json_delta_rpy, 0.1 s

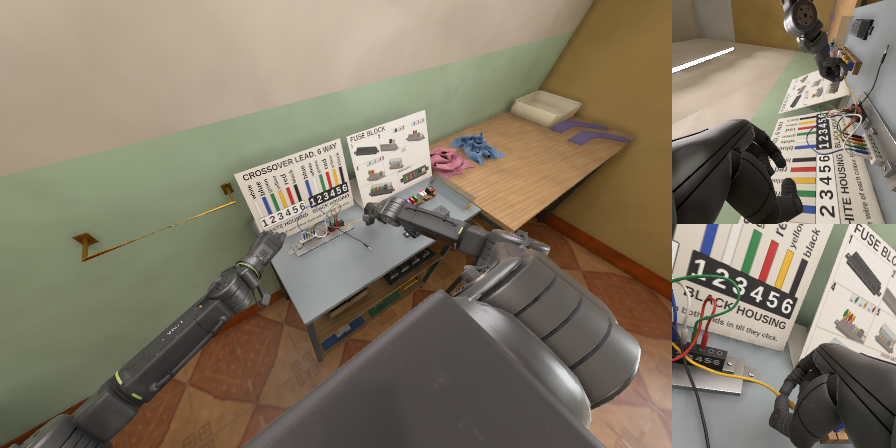R 512 -448 56, 17 16 -97, 88 -47 8, 0, tips 15 34 90, 16 45 91, 5 38 53, -8 35 47, -18 36 43. L 525 -107 173, 72 -29 -63, -9 86 -50, 6, tips 15 -26 90, 15 -53 92, 5 -37 62, -8 -34 56, -18 -33 49. Base. Head -34 50. Camera 117 -45 699, 53 -36 -77, -56 -83 0

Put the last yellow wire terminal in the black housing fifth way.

{"right": {"position": {"x": -0.2, "y": 2.4, "z": 7.5}, "rotation": {"roll": 4.9, "pitch": -3.5, "yaw": -1.7}, "grip": 0.01}}
